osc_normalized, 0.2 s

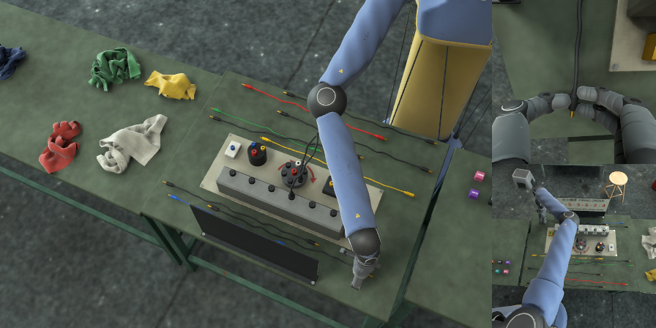R 929 -225 888, -3 7 -100, -96 28 5, 8, tips 0 -17 158, 15 14 159, -15 14 160. Base. Camera 1452 -347 2623, -43 -20 -88, -25 96 -9

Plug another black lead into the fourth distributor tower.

[0.017, 0.069, 0.238, 0.022, -0.007, -0.052, 1.00, 0.000, 0.000, 0.000, 0.000, 0.000, 0.000, 0.000, 0.000, 0.000, 0.000, 0.000, 0.000]
